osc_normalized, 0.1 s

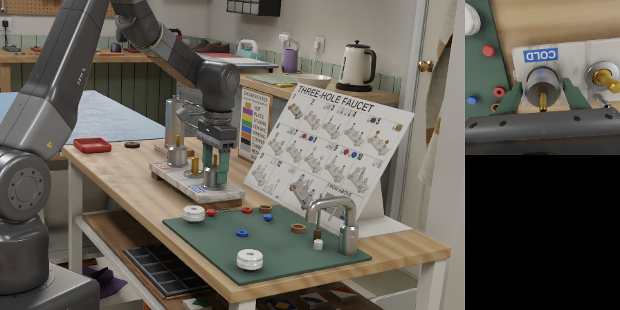R 584 -82 73, 0 0 -100, 46 89 0, 64. Base. Camera -631 -896 495, 82 52 -25, 55 -84 6

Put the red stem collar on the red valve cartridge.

[0.000, -0.005, 0.075, 0.000, 0.000, 0.000, -0.17, 0.000, 0.000, 0.000]
